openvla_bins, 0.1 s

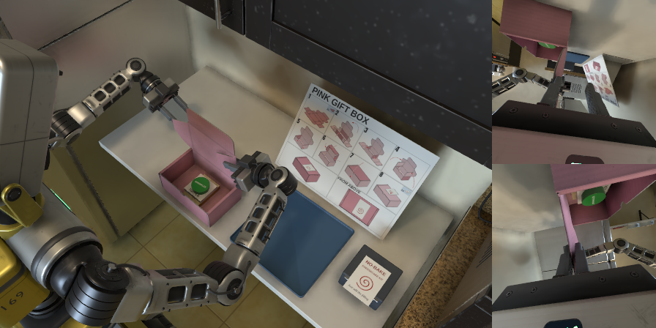R -48 -2 1177, -68 -23 70, -65 63 -43, 7. L -201 -149 1282, 70 71 -1, 65 -63 42, 45. Base. Camera 1904, 0 -60 -80

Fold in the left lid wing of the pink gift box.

128 128 128 128 128 128 3 128 138 121 128 128 128 106 128 128 128
